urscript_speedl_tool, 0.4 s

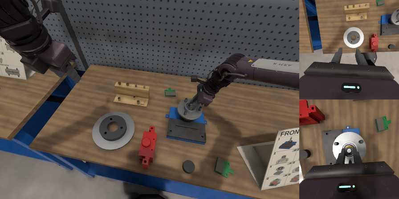R 220 570 438, -33 94 7, 20 -1 98, 23. L -233 265 307, 0 96 30, 94 10 -33, 43. Base. Head 0 50. Camera 720, 0 77 64, 100 0 0

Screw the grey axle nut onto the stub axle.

speedl(in_tool([0.000, 0.000, 0.000, 0.00, 0.00, 0.00]), a=5) # right
rq_move(178) # right
speedl(in_tool([0.000, 0.000, 0.000, 0.00, 0.00, 0.00]), a=5) # left
rq_move(155) # left
set_base([0.000, 0.000, 0.000])
set_head([0.00, 0.00])
